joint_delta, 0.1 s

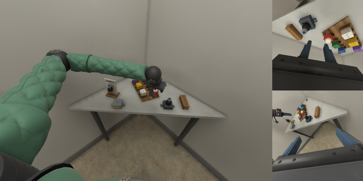R joints -24 32 58 133 -82 87 -6, 419 -553 1107, 65 56 -51, 36 -82 -44, 110. L joints 87 34 -95 123 -123 71 -111, 677 -38 1053, 43 -25 -87, 45 89 -4, 39. Torso joints 763. Base. Camera 140 13 1528, 72 15 -68, 20 -98 0

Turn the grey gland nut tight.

done
